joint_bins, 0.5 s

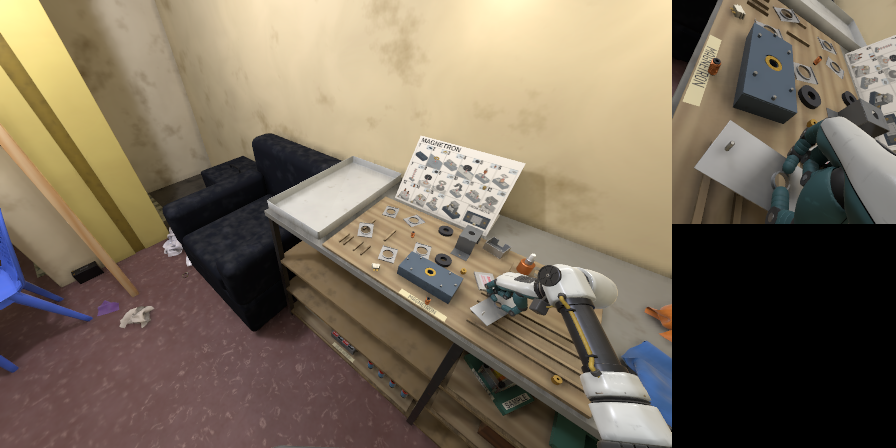R joints 18 40 81 59 -71 -35, 501 -443 61, 0 0 -100, 88 47 0, 7, tips 18 31 107, 18 61 108, 6 44 64, -10 42 57, -22 41 51. Torso joints 442. Base. Head 2 39. Camera 77 -3 696, 77 3 -64, 3 -100 0

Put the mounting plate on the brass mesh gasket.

138 82 144 31 123 220 0 128 128 128 128 128 128 128 129 127 128 128 128 128 128 128 128 128 128 128 128 128
